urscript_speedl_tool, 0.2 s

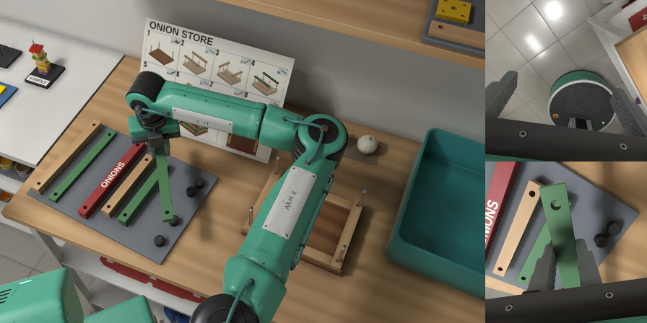R -182 919 685, 1 100 2, 98 -1 19, 23. L -702 849 521, 0 100 0, 91 0 40, 110. Base. Camera 1060, 2 81 58, 100 -2 0

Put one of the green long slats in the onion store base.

speedl(in_tool([-0.146, 0.179, -0.034, -0.04, 0.00, -0.72]), a=5) # right
rq_move(255) # right
speedl(in_tool([0.000, 0.002, 0.000, 0.00, 0.00, 0.00]), a=5) # left
rq_move(0) # left
set_base([0.000, 0.000, 0.00])
